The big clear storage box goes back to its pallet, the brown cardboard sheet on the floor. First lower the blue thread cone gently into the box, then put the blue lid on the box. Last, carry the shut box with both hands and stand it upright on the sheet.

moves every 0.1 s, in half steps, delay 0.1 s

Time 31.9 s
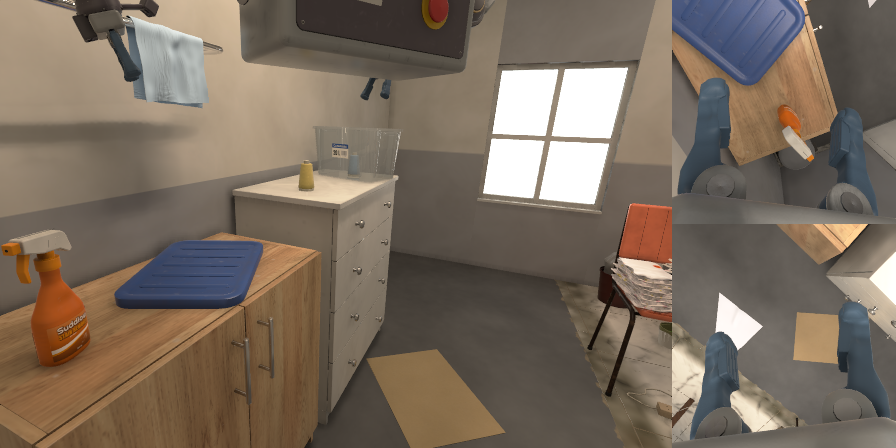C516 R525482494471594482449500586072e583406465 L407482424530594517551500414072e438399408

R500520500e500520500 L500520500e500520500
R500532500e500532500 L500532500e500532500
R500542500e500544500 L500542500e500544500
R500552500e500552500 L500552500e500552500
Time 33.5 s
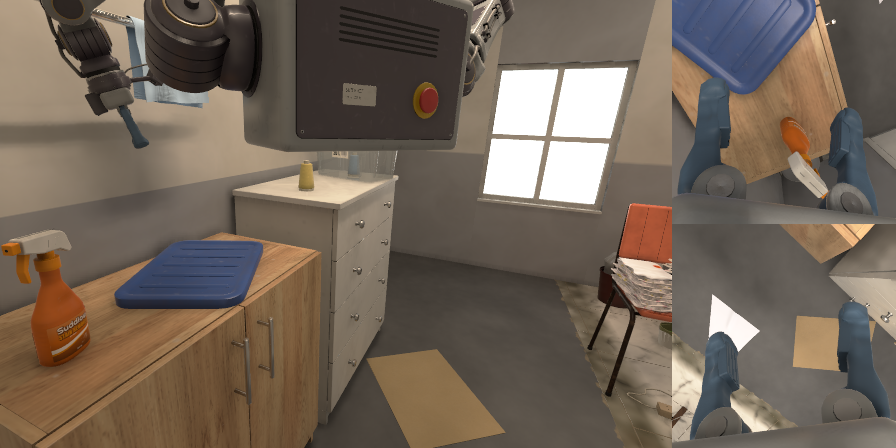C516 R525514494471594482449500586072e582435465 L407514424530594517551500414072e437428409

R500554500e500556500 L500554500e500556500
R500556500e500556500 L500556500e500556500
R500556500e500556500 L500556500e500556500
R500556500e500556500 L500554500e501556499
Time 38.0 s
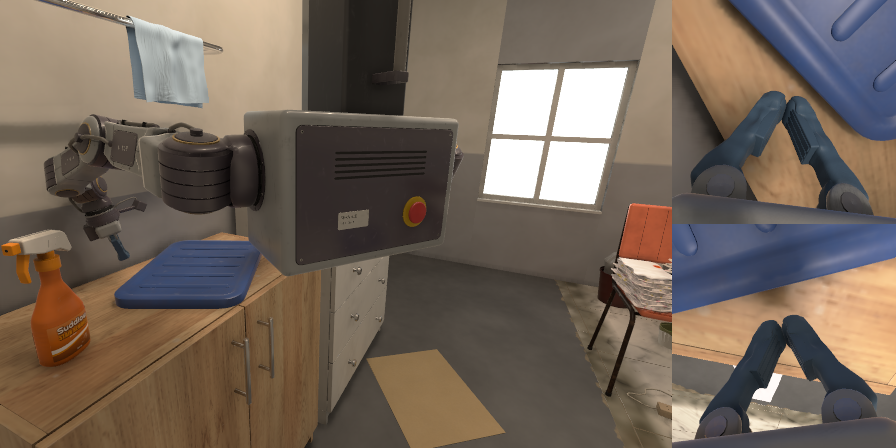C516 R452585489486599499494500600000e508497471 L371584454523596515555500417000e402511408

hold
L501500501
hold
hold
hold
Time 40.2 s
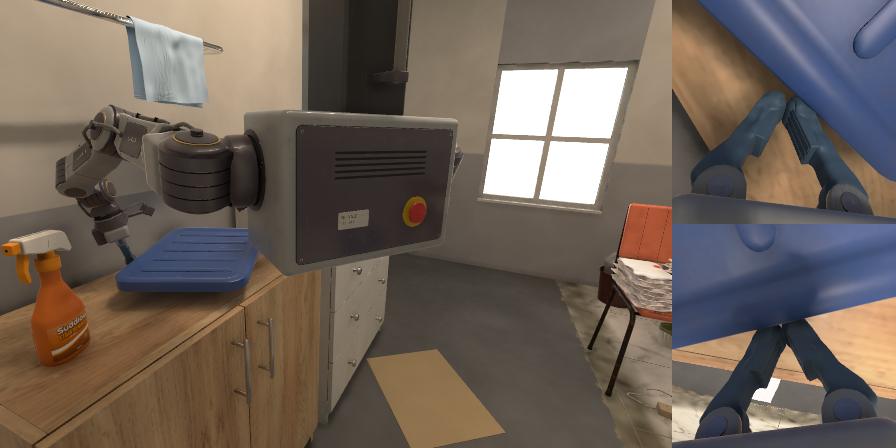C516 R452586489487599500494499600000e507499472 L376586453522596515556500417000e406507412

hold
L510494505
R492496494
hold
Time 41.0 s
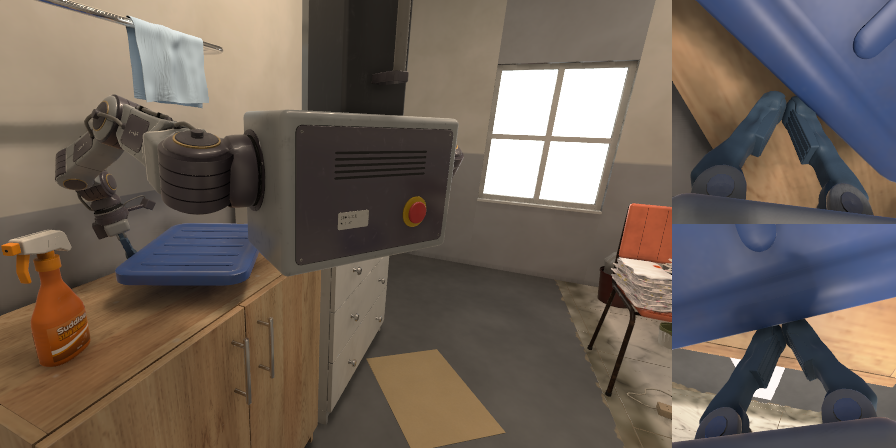C516 R453583488487599500494500600000e509495472 L377582453522596515556500417000e407503412

R569404506499494501500 L590406505503496497500
R578390506 L600392504501494499500
R583384506499494501500 L606386504500494497500
R585382505499494501500e604422490 L607384503500494497500
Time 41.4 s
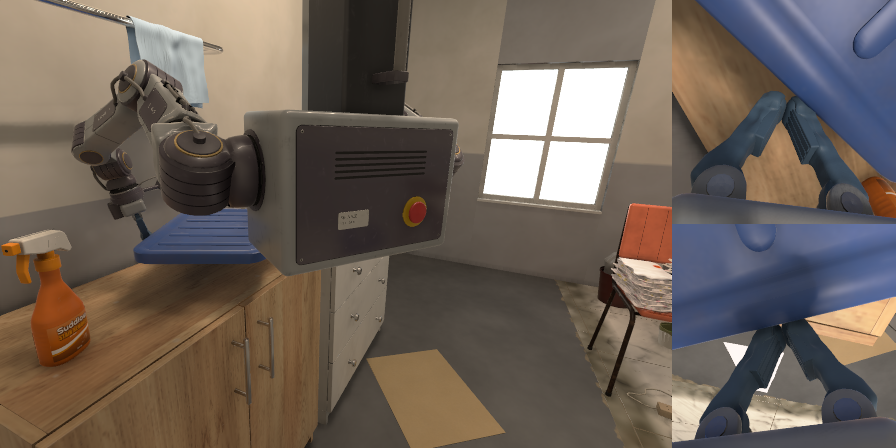C516 R465569490487599500492499600000e519484473 L389568453521596516557501418000e418488416

R586382507497492503500 L609382501
R585382505 L609382501500496497500
R583380506499492501500 L606382501500496497500
R579378505 L600380501500496497500
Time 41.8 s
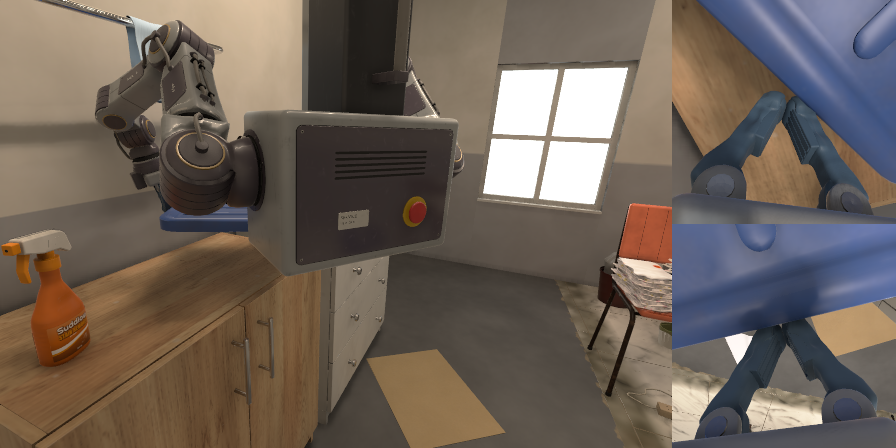C516 R479551492486599499490500599000e536472471 L404550453521596517560501420000e434473414

R572374503499494501500 L595376501500496497500
R564370503499494501500 L588372499500496497500
R556366504499492501500 L582368499500496497500
R548362504 L574364499502496496500e515452420
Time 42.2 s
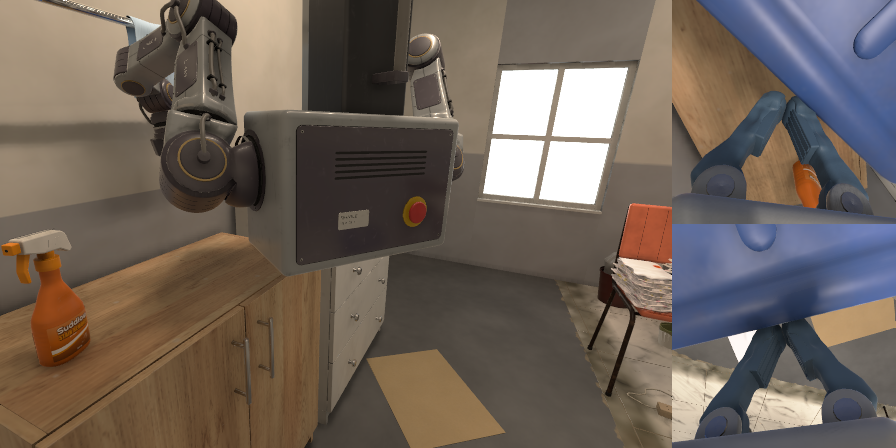C516 R491532494487599499487500599000e549463464 L418531453520597517562501421000e446463406

R541358502499492501500 L565360499502496496500
R535356502 L559356499502494496500
R531356501499494501500 L554356499
R525370501499494501500 L548370498500496497500
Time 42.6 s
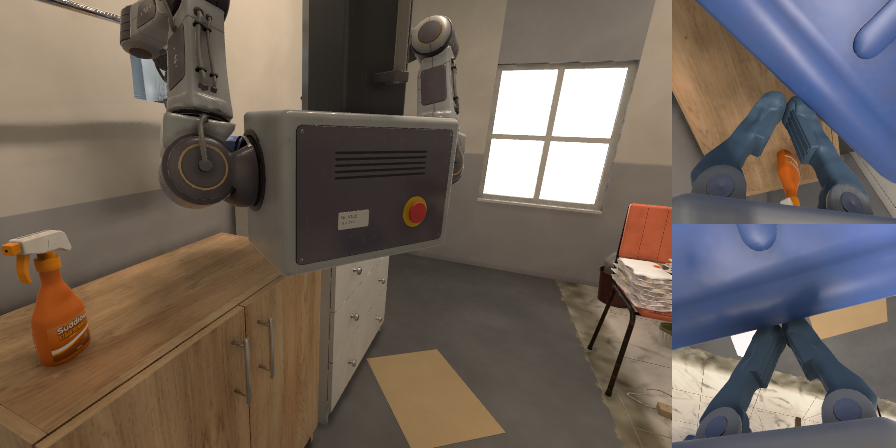C516 R499510495487599498484500599000e552457453 L427510452520596517564500423000e448457394

R520390498500494500500 L540390501501496499500
R510426496 L528426501
L520458503
hold
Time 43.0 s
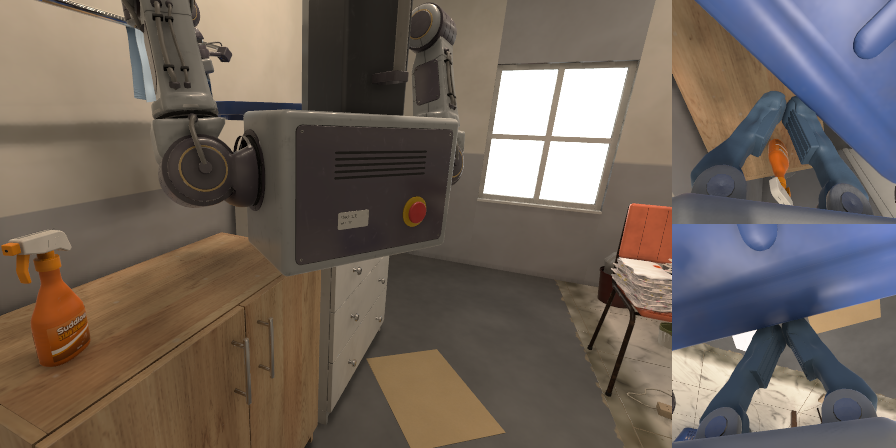C516 R502494496487599498482500598000e546454444 L431494451519597517565500424000e439455386

hold
hold
hold
hold
B501498501
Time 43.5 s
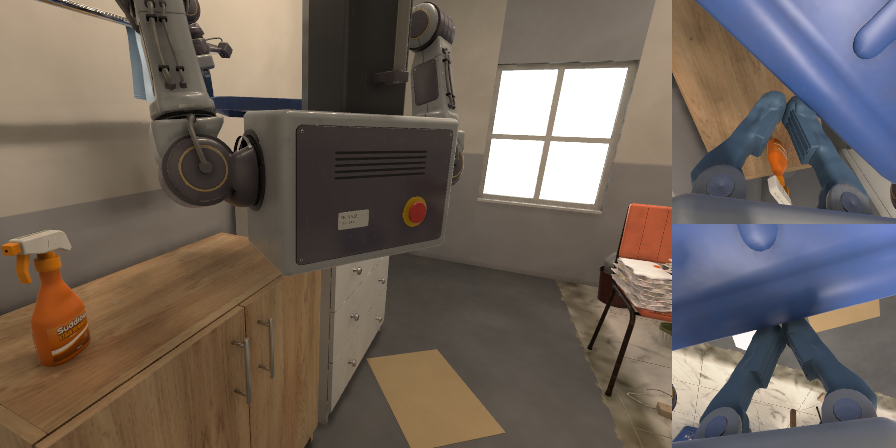C516 R503493496487599498482500598000e545454443 L432493451520596517565500424000e437456385

B502494502
B503490503
B505485505
B506481506
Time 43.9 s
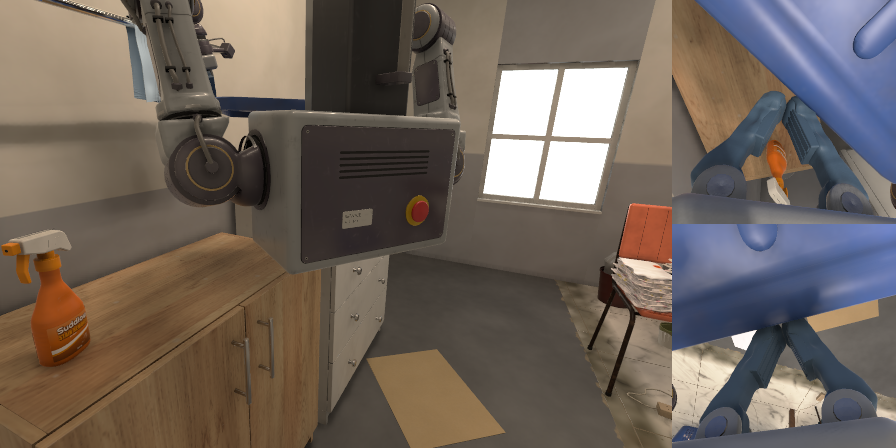C516 R504493498487599498481500598000e546454445 L433493453520596518566500425000e439456387

B508477508
R494498494 B509473509
B510469511
B512465512
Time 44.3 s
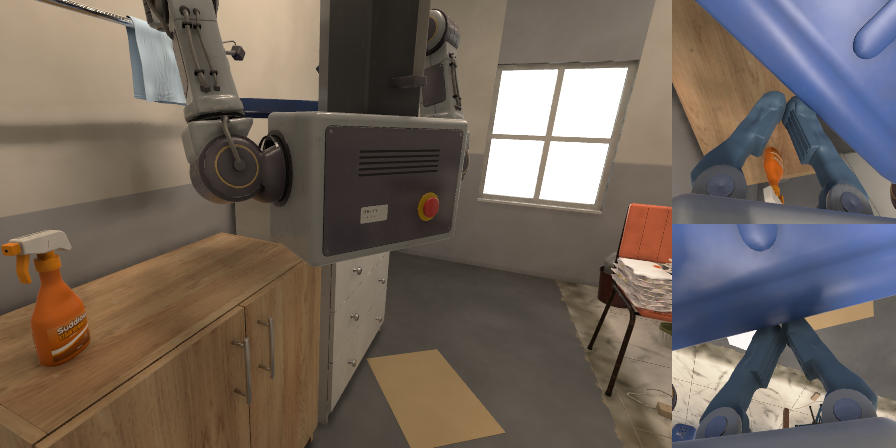C516 R508493506487599498479500598000e551454453 L438493459519596518568500426000e445456392

B513461513
B514457514
B515454516
B517451517
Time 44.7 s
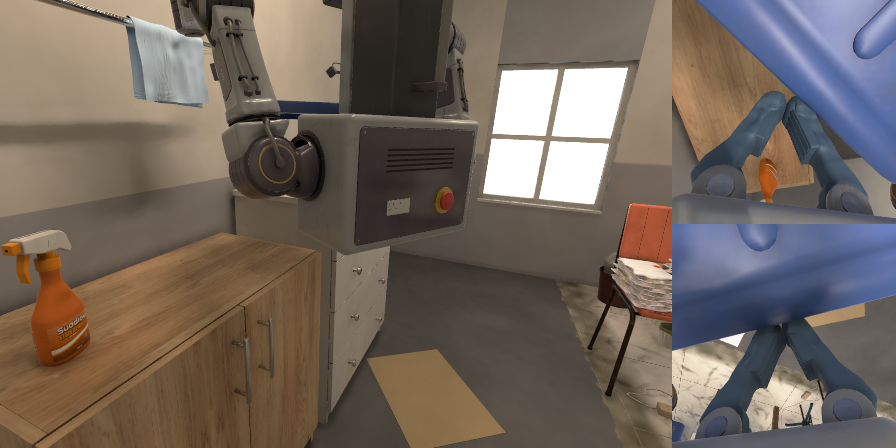C516 R515493519487599497475500597000e559454467 L447493469519596519570500429000e456456403

B518447518
B519444519
B520441520
B521439521
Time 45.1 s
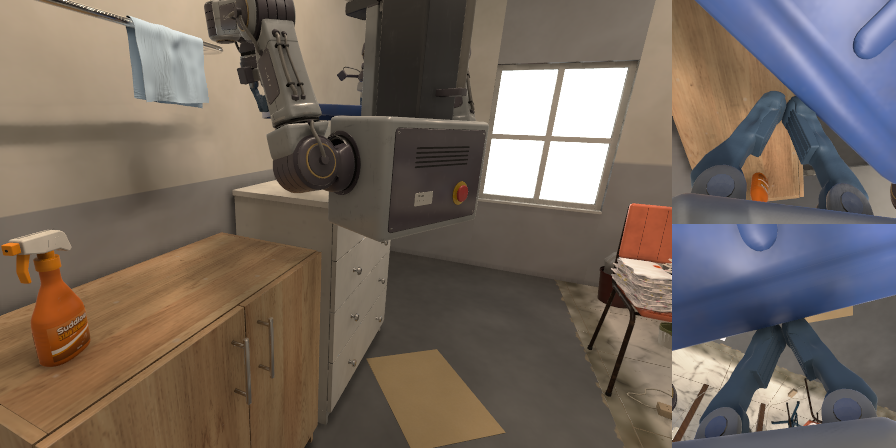C516 R523493537488599496470500595000e570454487 L458493484518596520574500433000e469456417

B522436521
B523434522
B524432523
B525431524
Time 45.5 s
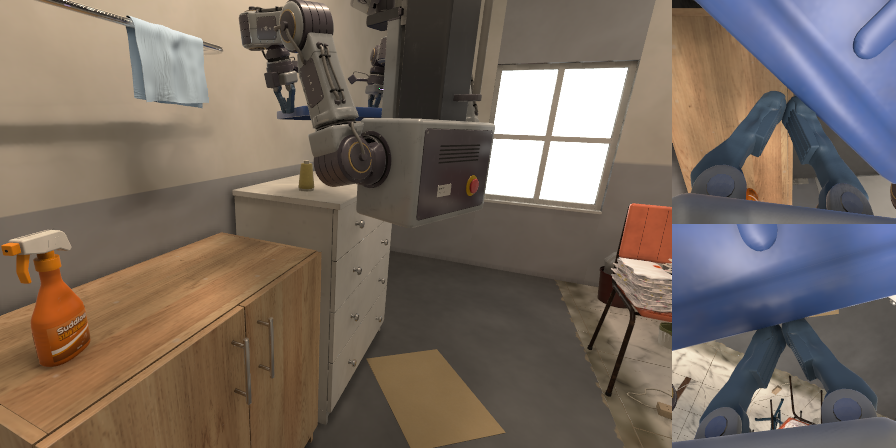C516 R532493559488599496464500593000e581454511 L470493502516596521578500437000e485456436

B525429525
B525427525
B525426525
B526425525
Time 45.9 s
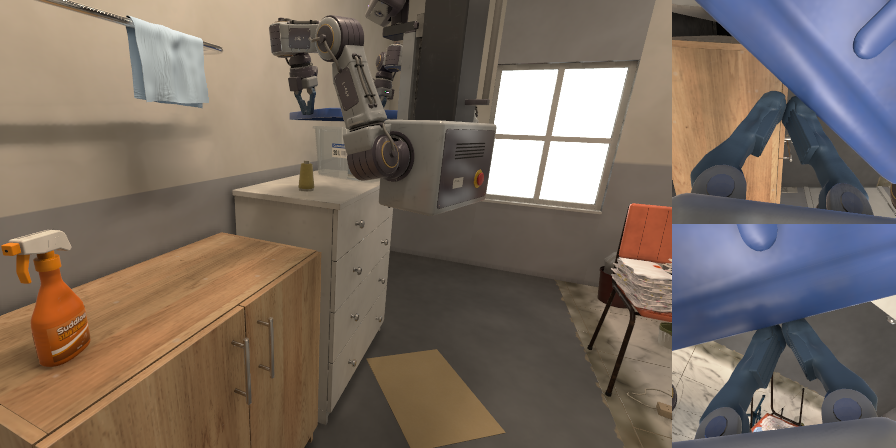C516 R539493584488599495458500591000e592454540 L482493523515596522582500443000e501456458

B527424526
B527424526
B526424526
B526424526
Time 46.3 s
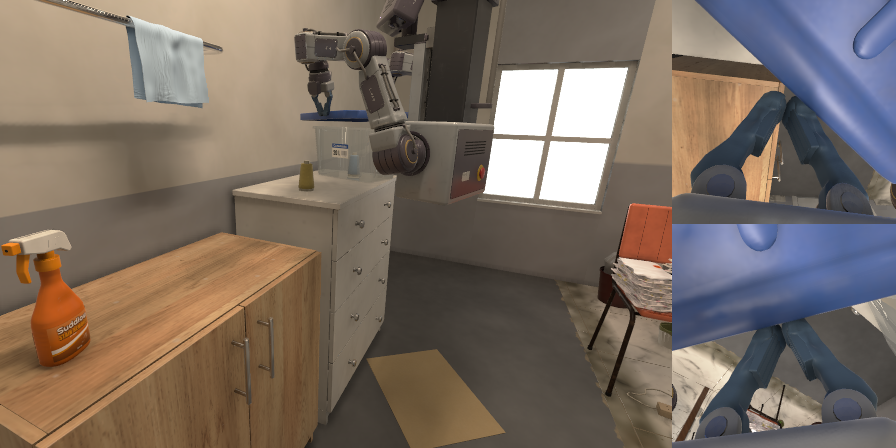C516 R545493612489599494451500587000e601454571 L493493547513596523586500449000e517456483

B526424526
B527425525
B526426525
B526427525
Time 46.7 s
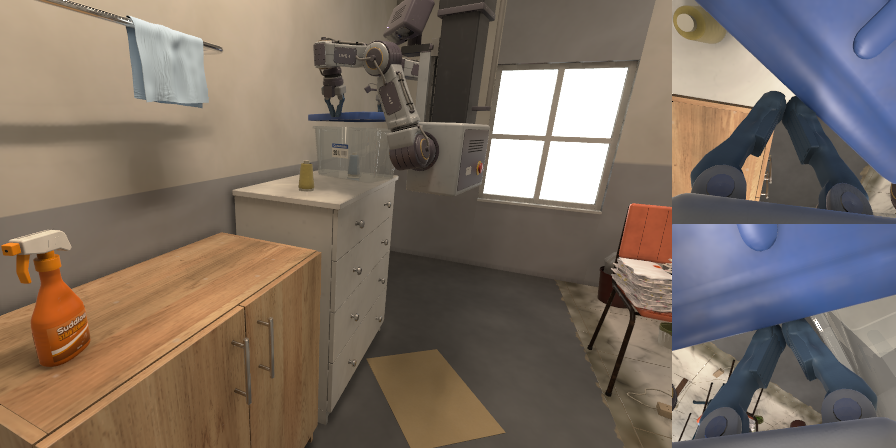C516 R550493639489599493445500584000e609454603 L502493570512596524590500456000e531456509

B525428525
B524430524
B524431523
B523433523
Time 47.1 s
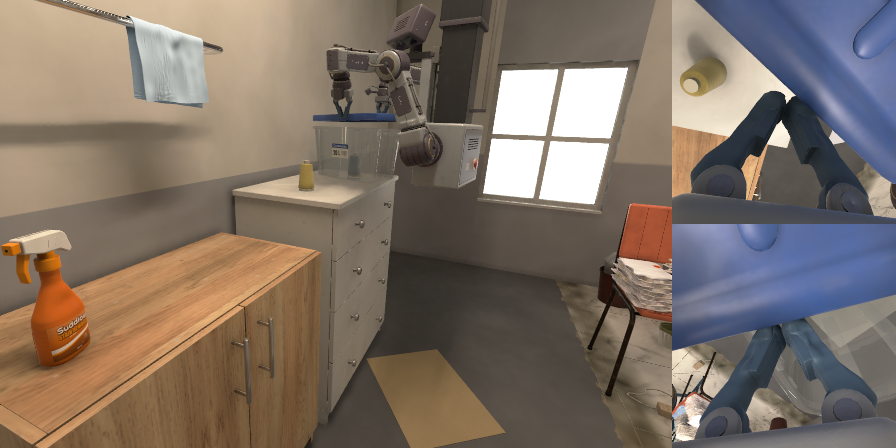C516 R552493665490599492439500579000e613454634 L509493594510596525593500462000e542456534

B522436522
B521438521
B521441520
B520443519
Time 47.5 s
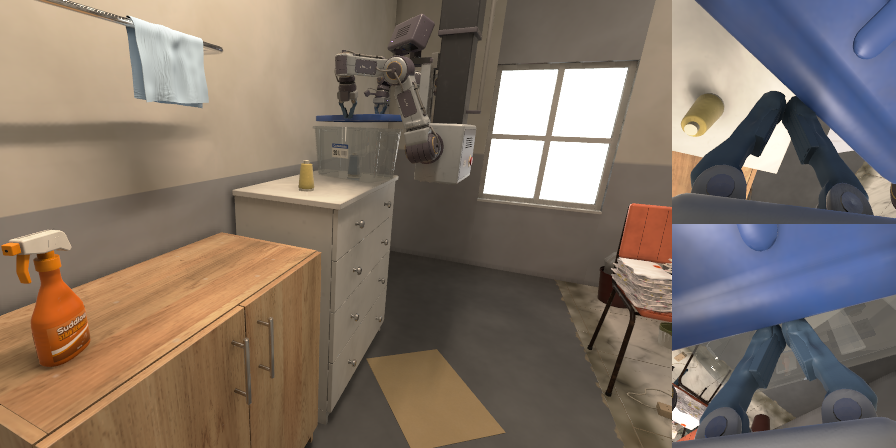C516 R552493689490599492434500576000e615454662 L514493614508596525595500468000e551456558

B518446518
B517449517
B516453516
B515457515
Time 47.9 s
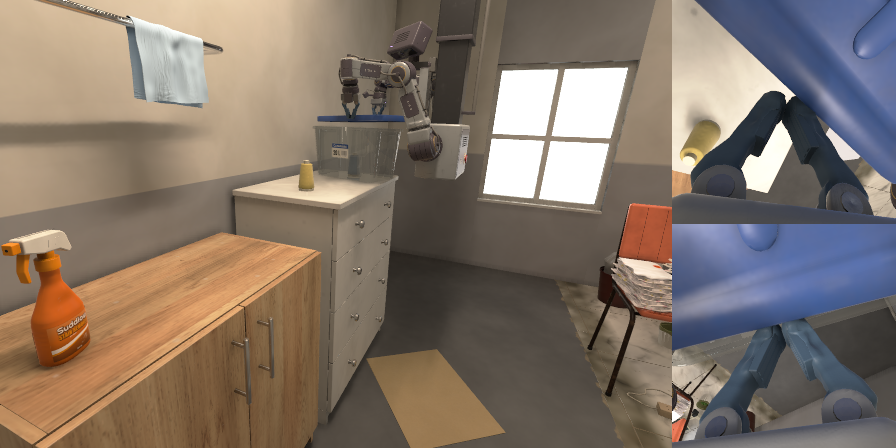C516 R552493709490599491431500572000e616454685 L517493632507596525596500473000e557456578

B513460514
B512464513
B511467511
B510472510
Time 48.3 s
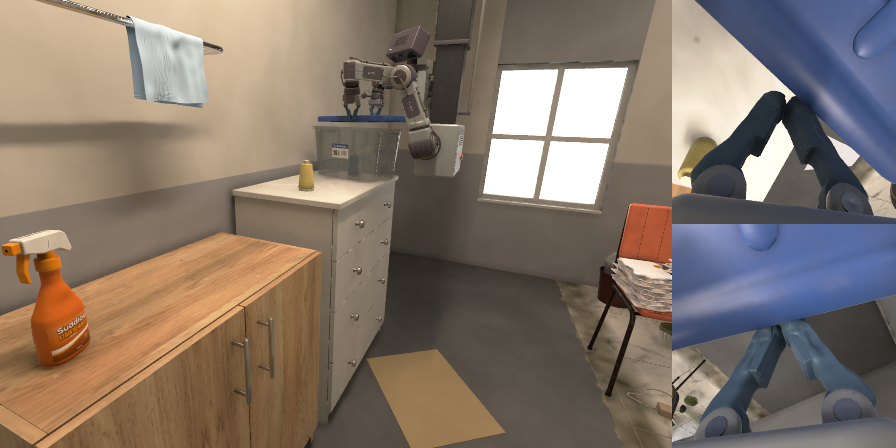C516 R550493723491599491428500569000e615454703 L519493645506596526597500477000e561456593

B508476508
B506480507
B505484505
B504488504
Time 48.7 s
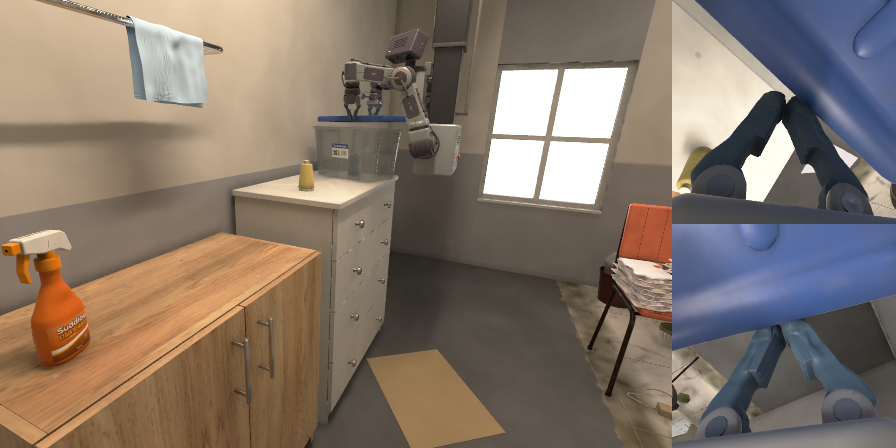C516 R549493731491599491426500568000e615454714 L519493653505596526598500479000e563456603

B503493502
hold
hold
hold
